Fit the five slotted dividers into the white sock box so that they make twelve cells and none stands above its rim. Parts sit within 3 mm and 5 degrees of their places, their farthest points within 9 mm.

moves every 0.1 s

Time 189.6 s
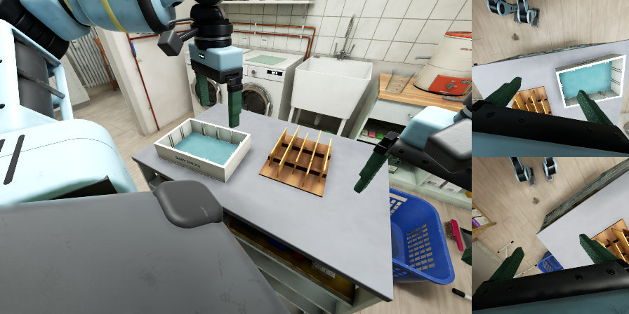C540 R556555282501600501442500581110e587512213 L489550341500600500442500581110e413508337 E554541

hold
B500501503
B502504510
B503508520
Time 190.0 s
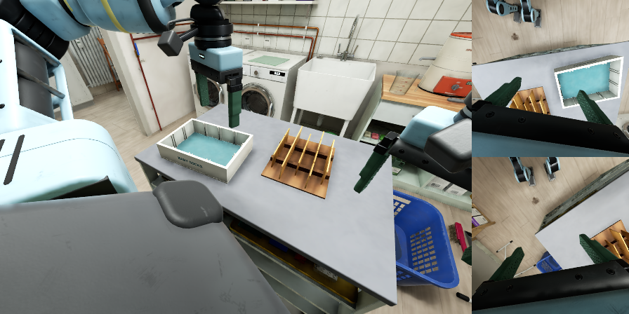C540 R556555282500600501442500581110e587512212 L489549341500600500442500581110e414508337 E554541

B505512531
B506516540
B507520549
B508523557
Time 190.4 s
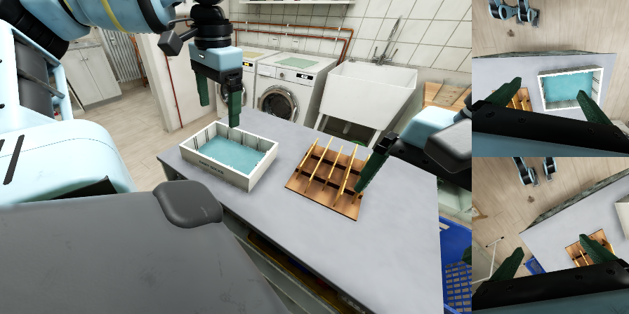C540 R556555282500600501442500581110e587512209 L489550341500600500442500581110e416508337 E554541

B508525563
B509528569
B510530574
B510531578
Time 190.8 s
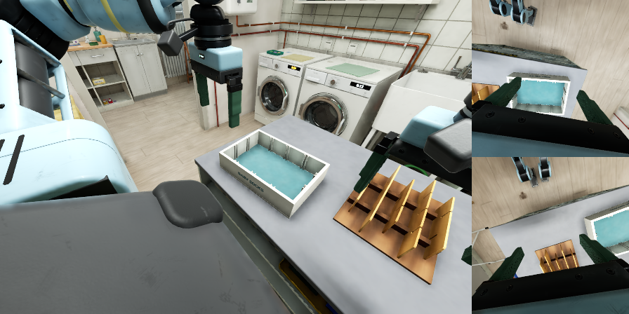C540 R556555282500600501442500581110e587512208 L489550341500600500442500581110e417508337 E554541

B510532579
B510532580
B510532580
B510531577
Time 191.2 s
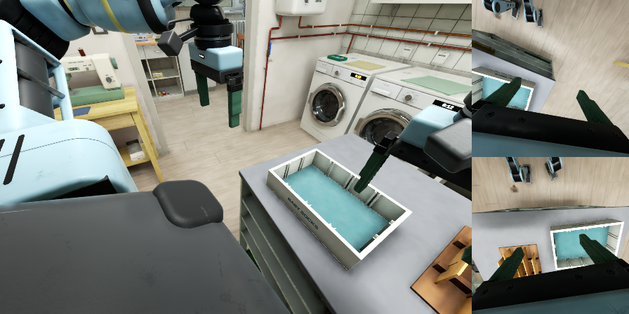C540 R556555282500600501442500581110e587512208 L489550341500600500442500581110e417508337 E554541

B510530574
B509528569
B509525564
B508522557
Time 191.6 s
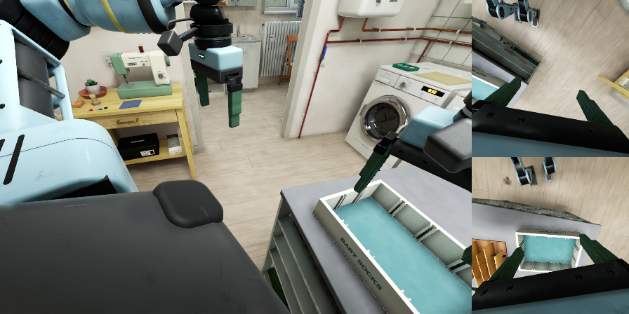C540 R556555282501600500442500581110e587512209 L489550341500600500442500581110e417508337 E554541

B507520550
B506516541
B504512531
B503508521
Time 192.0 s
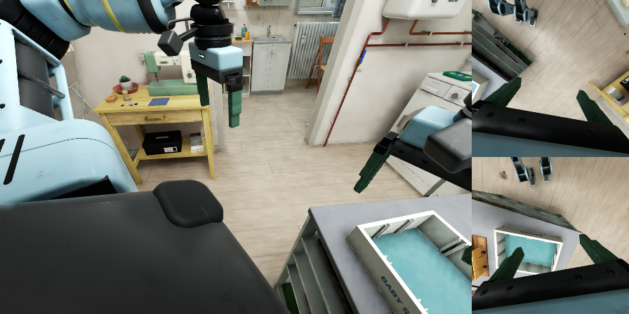C540 R556555282501600500442500581110e587512211 L489550341500600500442500581110e415508337 E554541

B502505511
hold
hold
hold
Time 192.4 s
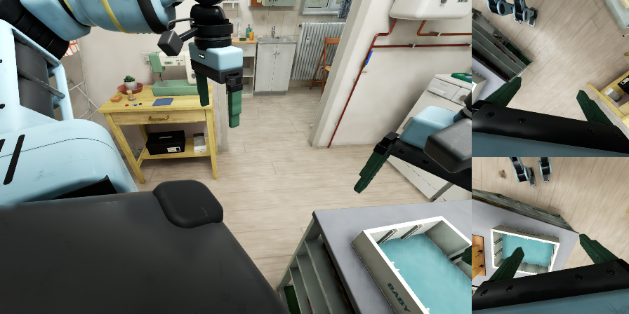C540 R556555282501600501442500581110e587512213 L489550341500600500442500581110e413508337 E554541

hold
hold
hold
E494500
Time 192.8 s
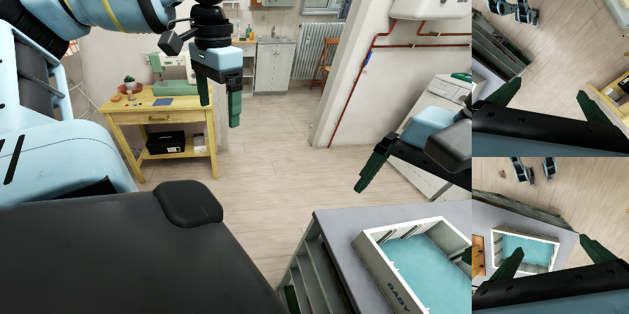C540 R556555282501600501442500581110e587512213 L489550341500600500441500581110e413508337 E554541

E477500
E452500
E422500
E394500
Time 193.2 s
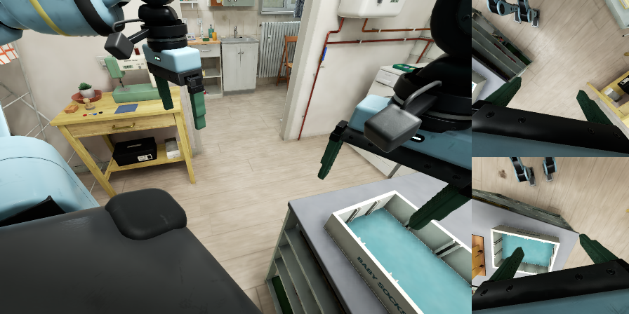C540 R543555293500600501425500566110e588512233 L465550336500600500425500566110e392508315 E541541

E369500
E350500
E339500
E334500
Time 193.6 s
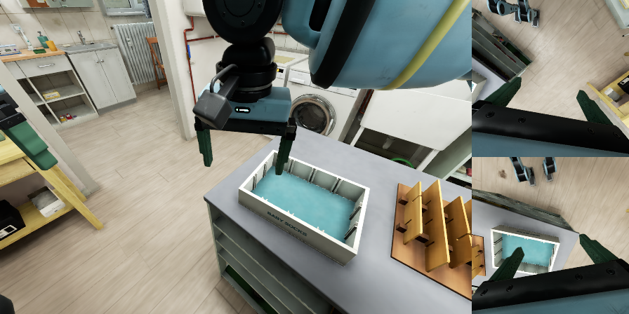C540 R495555307500600501400500508110e568512286 L407550295500600500400500508110e361508234 E504541

E338500
E348500
E366500
E389500
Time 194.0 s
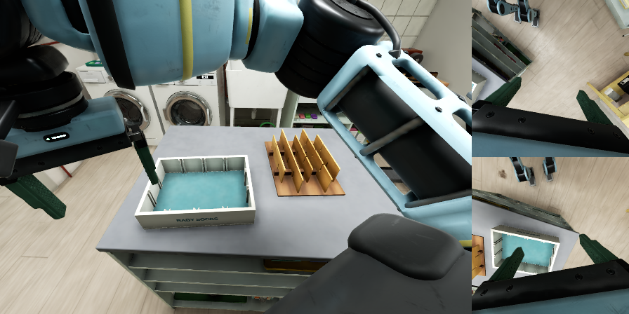C540 R449555290499600501416500446110e520512317 L386550226500600500416500446110e386508151 E467541

E418500
E450500
hold
hold
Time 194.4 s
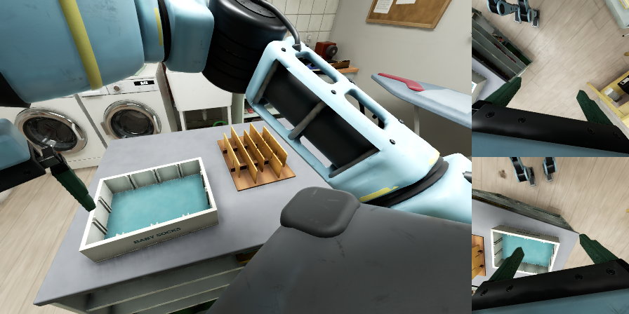C540 R437555277499600500430500429110e500512320 L390550201500600500430500429110e407508128 E454541

hold
hold
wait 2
R504501505500501500460
R508502510500501500460
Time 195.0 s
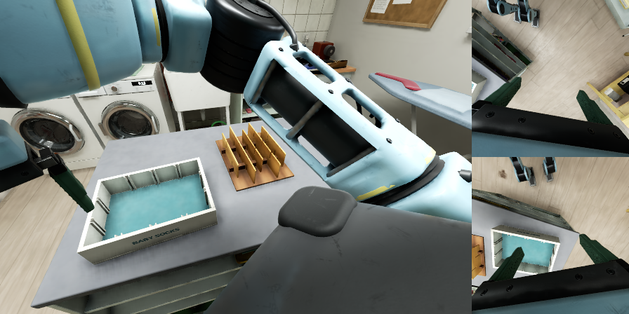C540 R437555277499600500430500429110e500512320 L390550201500600500430500428110e407508127 E454541

R514504519500502500460
R519506526500503500460
R525508533500504500460
R529508538500504500461e535506526
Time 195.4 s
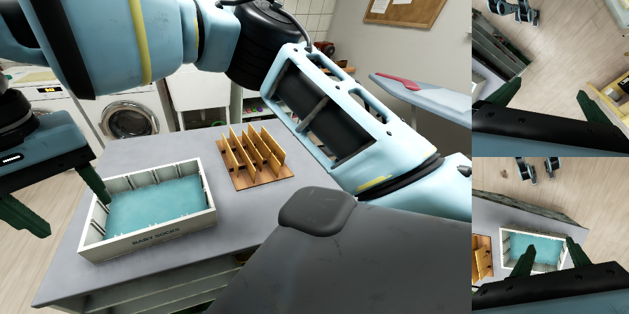C540 R446558288499600501427500432053e509515329 L390550201500600500430500428110e407508127 E454541

R530508541500505500500e539506525
R530509541500505500500e540508523
R530510541500504499500
R530509541500504499500
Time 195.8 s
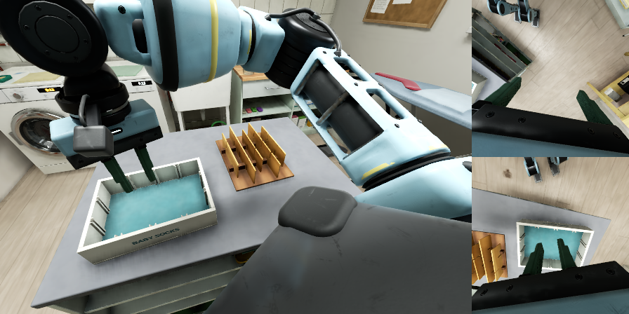C540 R459562306499600500422499437028e527519339 L390549201500600500430500428110e407508127 E454541

R531509541500505500500
R531510541500505500500
R530510540500505500500e540511509
R530510541500505500500e539510506
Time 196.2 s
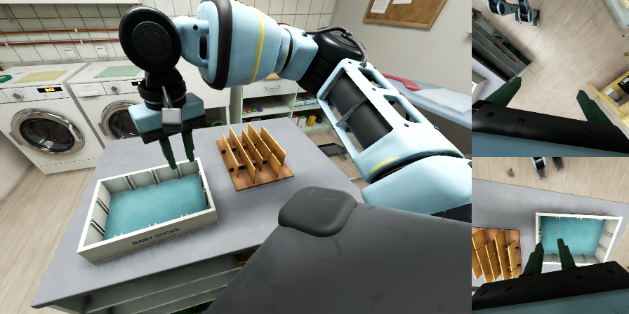C540 R472566323499600500418499443028e545525345 L390550201500600500430500428110e407508127 E454541

R530509540500505500500e538511504
R530510540500505499500e535511502
R530511541501504499500
R530511541501504500500
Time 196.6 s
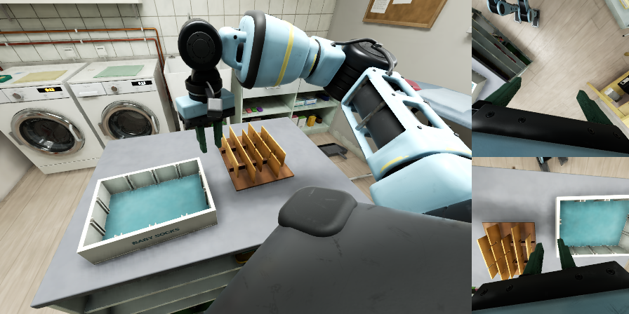C540 R486570341499600500414499449028e561530346 L390549201500600500430500428110e407508127 E454541

R530512541500505500500
R530512541500505500500
R530513540501505500500
R530513540501505500500e523508495
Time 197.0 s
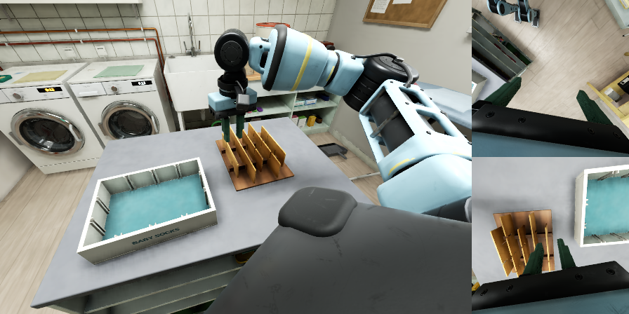C540 R499576359499600500411499455028e574535345 L390549201500600500430500428110e407508127 E454541

R529514540500505500500e520507495
R529515540500505500500e517506495
R529517539501505500500
R528517538501504500500
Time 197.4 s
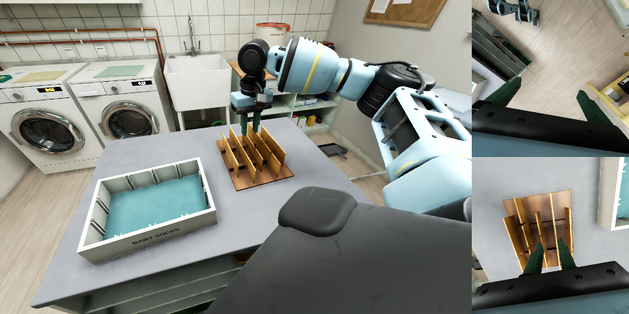C540 R512582376499600500407499462028e581538343 L390549201500600500430500428110e407508127 E454541

R526519535500504500500
R523521530500504500500
R517521523501504500500
R512519516
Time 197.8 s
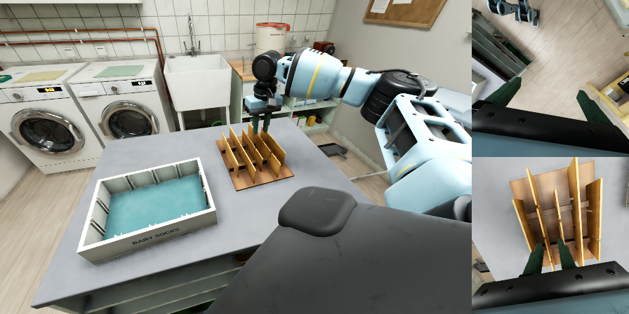C540 R522591389499600500405499468028e583542342 L390549201500600500430500428110e407508127 E454541

R507515509500502500500
R503511504
R501506501
hold
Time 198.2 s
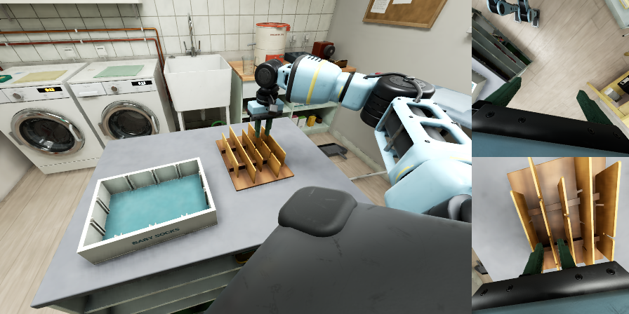C540 R524596391499600500405499469028e584543342 L390549201500600500430500428110e407508127 E454541

hold
R500503498501500499500
R500508495
R501516494
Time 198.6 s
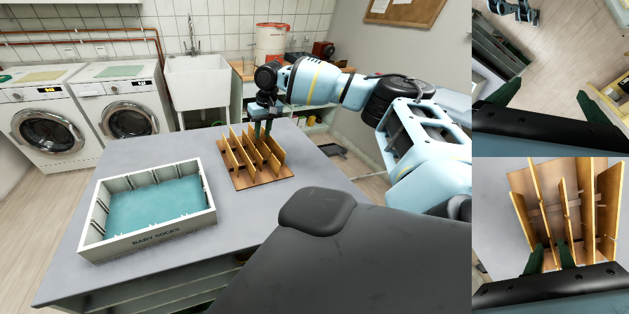C540 R524598390500600501405500469028e584544342 L390549201500600500430500428110e407508127 E454541

R501523495
R501524498
R500521499e497501502
R500516500
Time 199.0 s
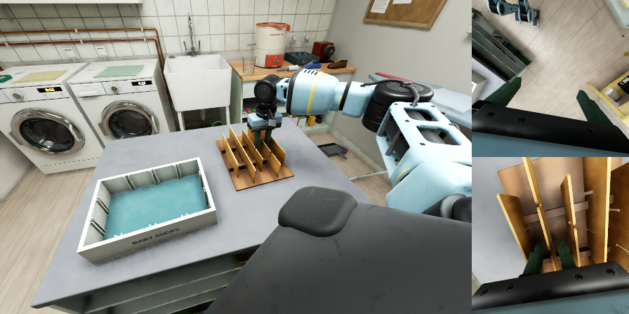C540 R525608389500600501405500469028e585546342 L390549201500600500430500428110e407508127 E454541

R500510500
R500505500
hold
hold
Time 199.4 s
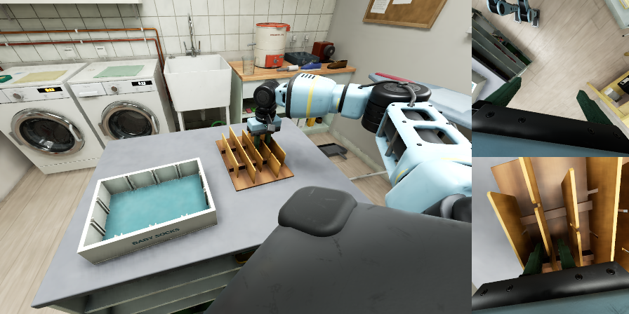C540 R525610389500600501405500469028e585546342 L390550201500600500430500428110e407508127 E454541

R500500500
R500500500500500500472
hold
hold
hold
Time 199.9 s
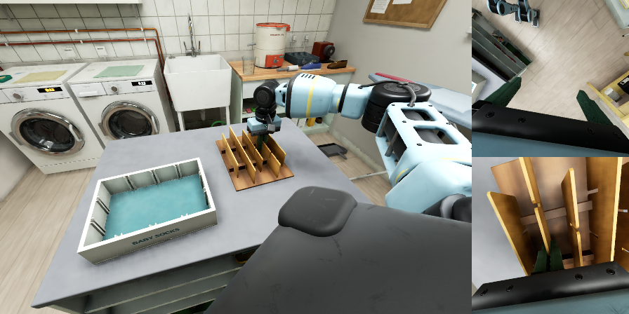C540 R525610389500600501405500469003e585546342 L390550201500600500430500428110e407508127 E454541

R500499500
R500494500
R500486500
R499475500
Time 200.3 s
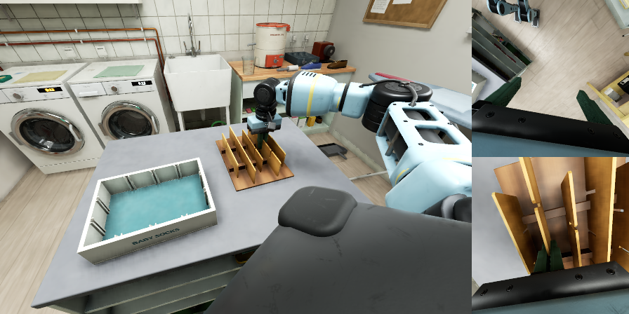C540 R525608389500600501405500469003e585545342 L390550201500600500430500428110e407508127 E454541

R497466498500499499500
R489462490500494499500
R480463482499488500500
R473471476499484500500
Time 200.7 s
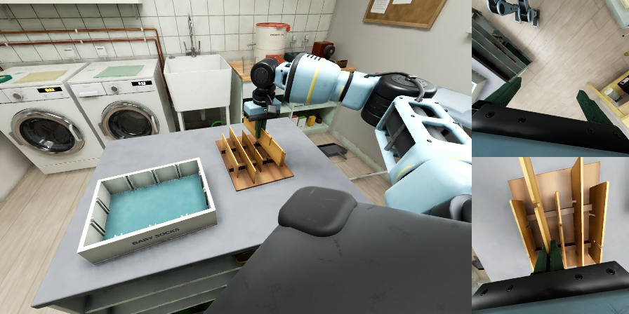C540 R520592385500600501408500461003e583542342 L390550201500600500430500428110e407508127 E454541

R469481473499482500500e485491505
R468489472499481499500e483492506
R468493472499481500500e481493505 Le501500500
R468497472499482500500
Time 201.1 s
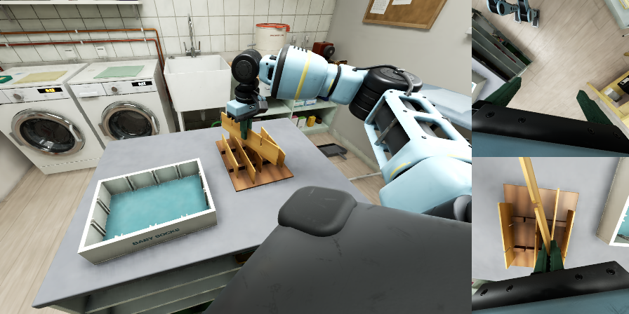C540 R506587373501600500422500437003e576539345 L390550201500600500430500428110e407508127 E454541

R468496472500482500500
R468498472500481500500
R468501472499481500500
R468501472499481500500e473496505
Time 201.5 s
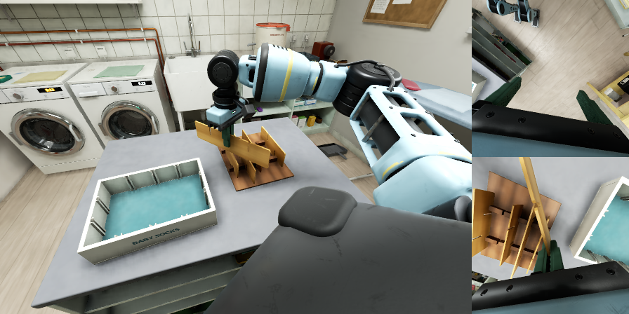C540 R492585361501600500443500418003e566538347 L390550201500600500430500428110e407508127 E454541

R468500472499482500500e472494504
R468500472500482499500e470495502
R469501472500481499500e469497502
R469500472499481500500e469498501
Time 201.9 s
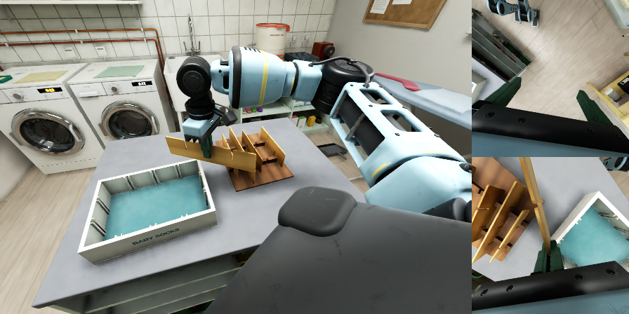C540 R478586349502600500469501405003e553536348 L390550201500600500430500428110e407508127 E454541

R468499472499482500500e468498499
R468500472500482500500e466497497
R468500472500482500500e466497495
R468501472500481500500e465498493
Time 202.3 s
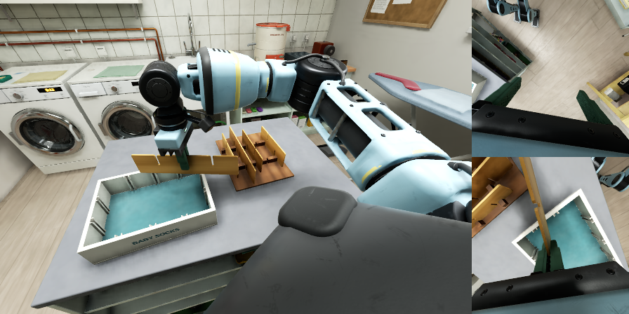C540 R464585337503600500496500400003e538535346 L390550201500600500430500428110e408508127 E454541

R469502473500482500500e465499492
R471503474500483500500e468501491
R473505476500484500500e469502490
R477506480500486500500e475502491
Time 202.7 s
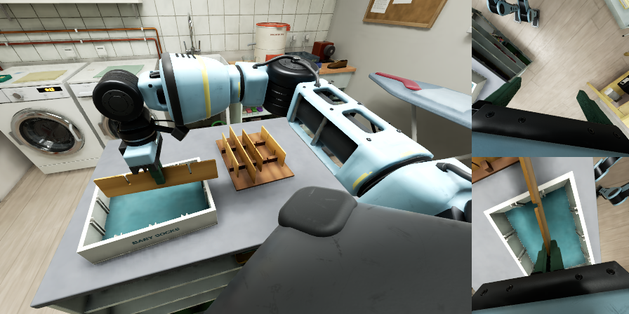C540 R451587326503600501522500403003e524535343 L390549201500600500430500428110e408508127 E454541

R482507485500490500500e480501492
R489509490500493500500e487504495
R494508494500496500500
R498506498
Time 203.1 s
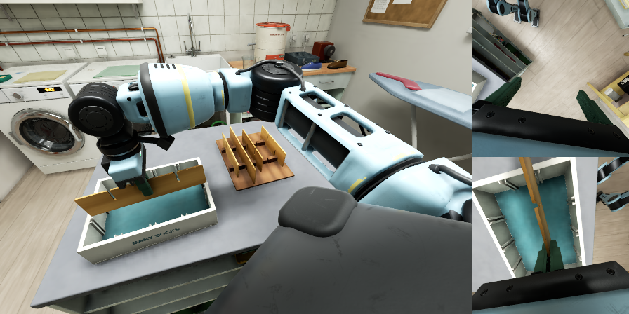C540 R445590321504600502534500406003e517536340 L390549201500600500430500428110e408508127 E454541

R499501500
hold
hold
R500503499
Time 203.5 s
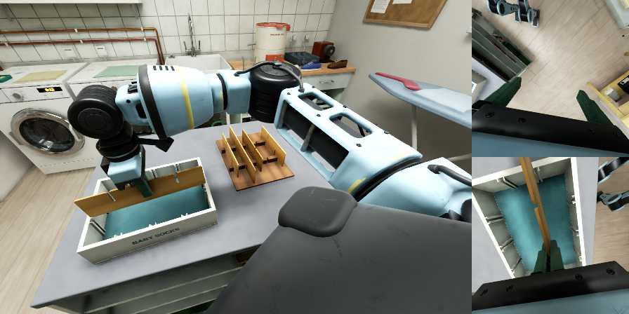C540 R445590321504600502534500406003e517536340 L390549201500600500430500428110e408508127 E454541

R499506497499500501500
R499508498
R500508499
R499509499
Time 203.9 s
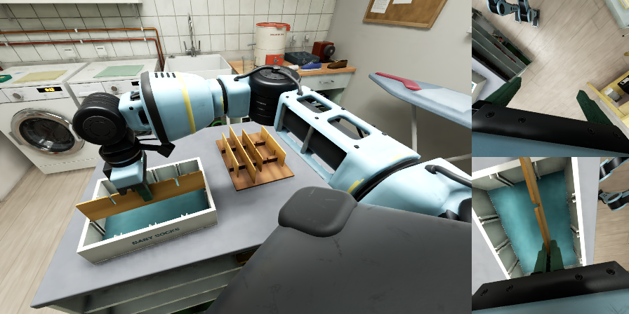C540 R445594320503600501534500406003e517538340 L390549201500600500430500428110e408508127 E454541

R498508499
R498508499
R499508500500500501500
R501510500499500502500
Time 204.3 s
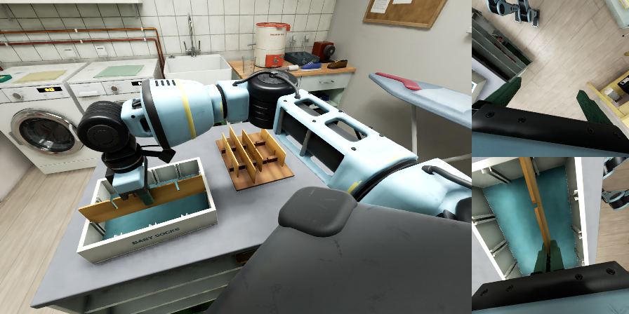C540 R444597320502600501534500406003e516540340 L390549201500600500430500428110e408508127 E454541

R501513500499500503500
R501514500499500503500
R501513500
R500512500
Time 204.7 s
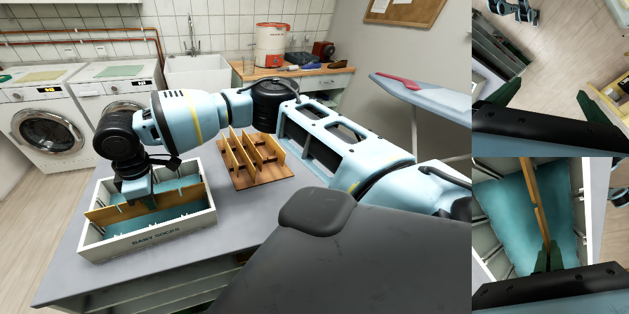C540 R445603320499600499533500406003e519543341 L390549201500600500430500428110e408508127 E454541

R500513500
R500514500e498503499
R500514500
R500510500
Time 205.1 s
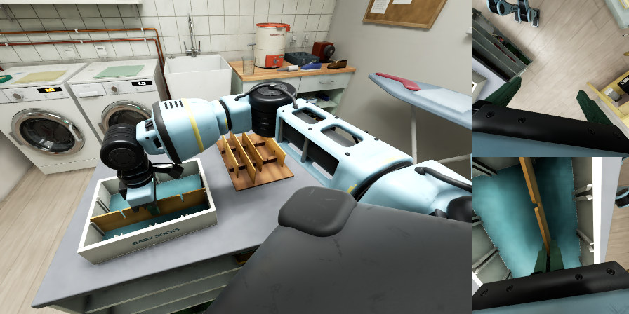C540 R444610320499600499534500406003e518546341 L390550201500600500430500428110e407508127 E454541

R500508500
R500504500
R500503500
hold
hold
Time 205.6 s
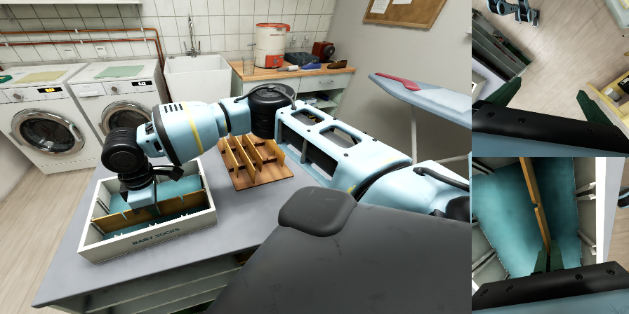C540 R444611320499600500534500406003e518547341 L390550201500600500430500428110e407508127 E454541

R500502500500500500525
R500501500
R500500500
R500497500
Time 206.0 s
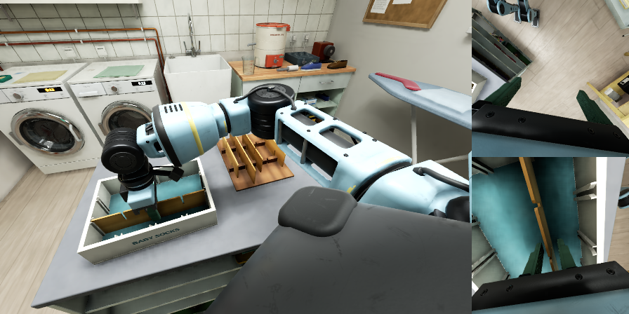C540 R444611320499600500534500406028e518547341 L390550201500600500430500428110e407508127 E454541

R500493500
R500487500
R500477501
R502468502500499500500
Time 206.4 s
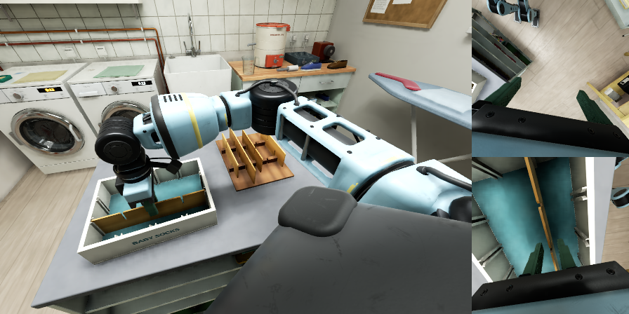C540 R445603320499600500534500406028e518544341 L390550201500600500430500428110e408508127 E454541

R508465509500494500500
R514466516500488500500e518483506
R518475521499484500500e521488507
R520485523499482500500e522493507
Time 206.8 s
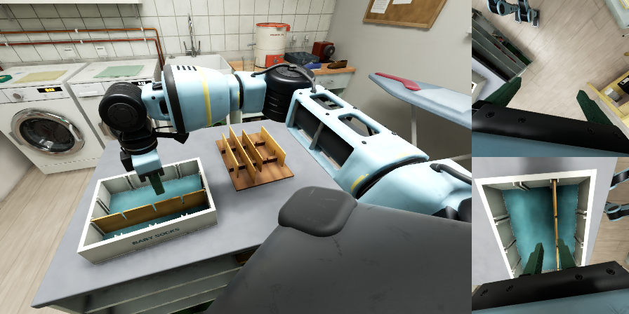C540 R451591327499600499551500414028e525538344 L390550201500600500430500428110e407508127 E454541

R520492524500482500500
R520496523500482500500
R520499522500482500500
R520500523500482500500
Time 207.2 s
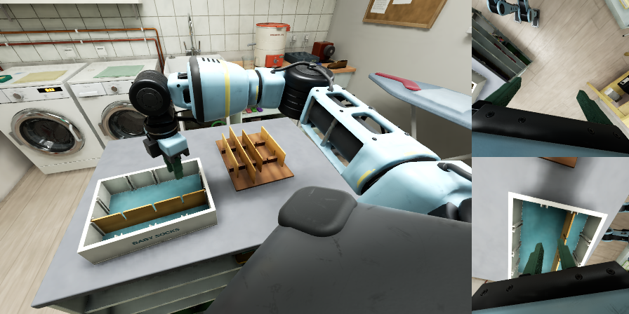C540 R460589337499600499572500431028e535538346 L390550201500600500430500428110e407508127 E454541

R520500523500483500500
R520500523501483500500
R520500523501482500500e522500503
R520500524500482500500e520499501
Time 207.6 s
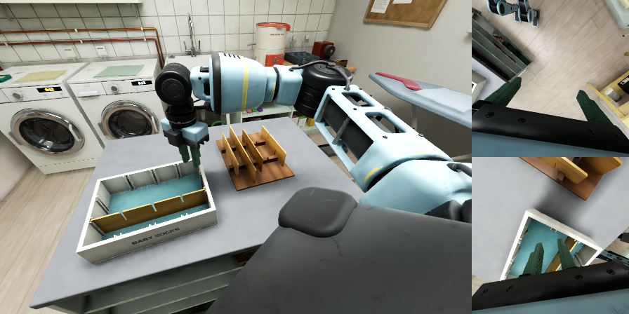C540 R469588347499600499588500453028e545538348 L390549201500600500430500428110e408507127 E454541

R520500524500482500500
R520499524500482500500
R521504522500482499500
R519500523501482500500
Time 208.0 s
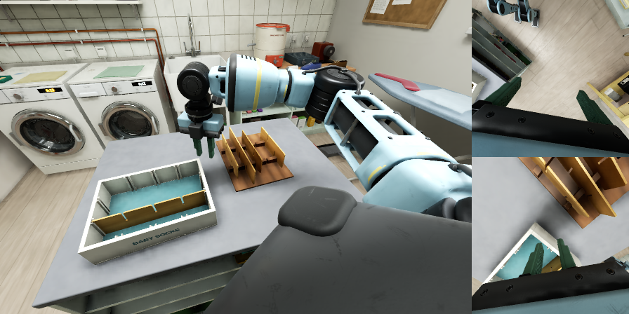C540 R478590357500600499598500478028e552541348 L390551201500600500430500428110e407508127 E454541

R520501523500482500500
R521502523500482500500
R520503523500482501500
R519504523500482501500
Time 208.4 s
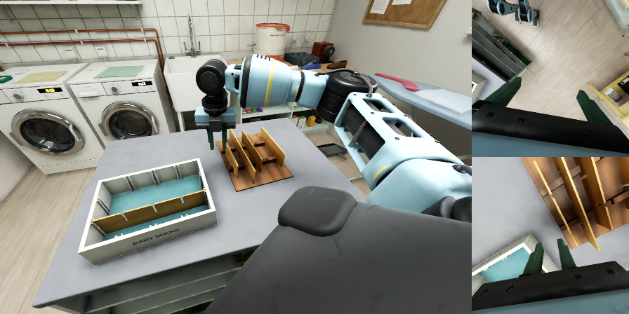C540 R487591368499600499600501505028e560543348 L390551201500600500430500428110e407508127 E454541

R518506521501483500500e512499499
R517507519501485500500
R514508516500488500500
R511510513500491500500
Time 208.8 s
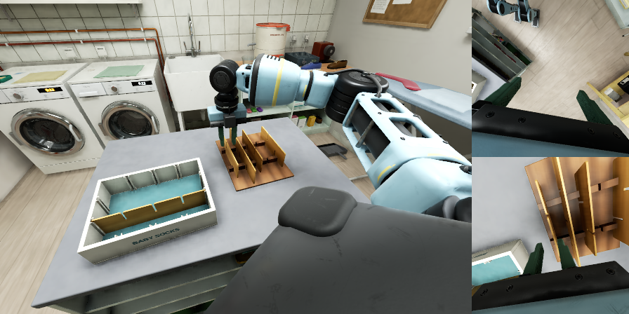C540 R494594375500600499597501526028e564542348 L390550201500600500430500428110e407508127 E454541

R507512508500494500500
R503510504500497500500
R501506501
hold
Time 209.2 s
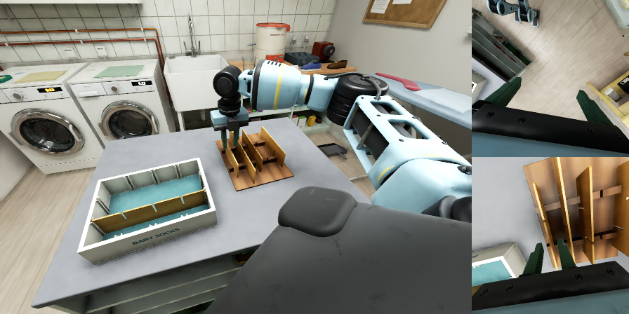C540 R495597377500600499595500530028e566544347 L390550201500600500430500428110e407508127 E454541

hold
hold
R500503499501499500500
R500508498
R501515497
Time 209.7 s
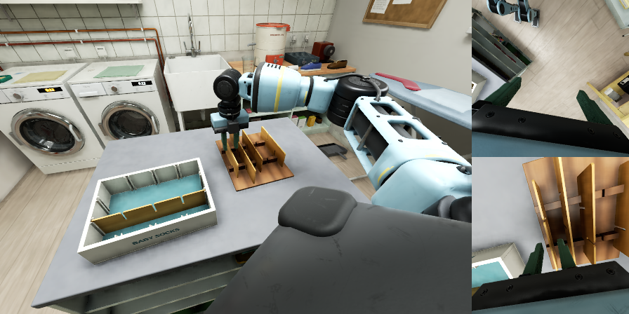C540 R495600376500600500595500531028e566545347 L390550201500600500430500428110e407508127 E454541

R500520498
R500522500
R500520500
R500514500
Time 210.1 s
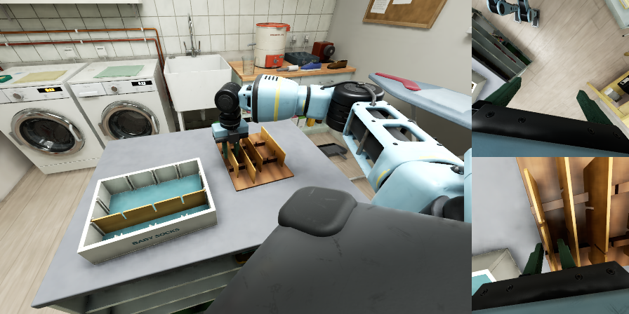C540 R495608376500600500595500531028e566548347 L390550201500600500430500428110e407508127 E454541

R500508500
R500504500
hold
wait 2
R500500500500500500472
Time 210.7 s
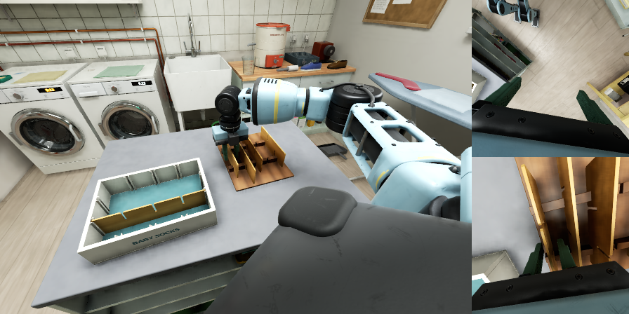C540 R495610376500600500595500531028e566549347 L390550201500600500430500428110e407508127 E454541

hold
hold
hold
hold
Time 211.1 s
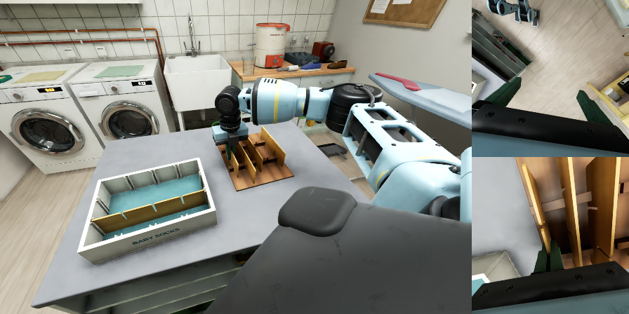C540 R495610376500600500595500531003e566549347 L390550201500600500430500428110e407508127 E454541

hold
R500497500
R500491500
R500482500
